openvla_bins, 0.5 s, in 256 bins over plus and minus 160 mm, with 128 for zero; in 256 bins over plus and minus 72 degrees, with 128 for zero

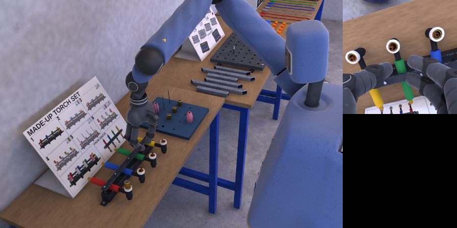R -104 105 1375, 4 81 58, -71 43 -56, 21, tips 0 -23 177, 15 21 178, -15 21 178. Base. Camera 998, -5 -81 -58

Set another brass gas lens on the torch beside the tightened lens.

153 86 207 125 88 99 37 128 128 128 128 128 128 128 128 128 128 128 128
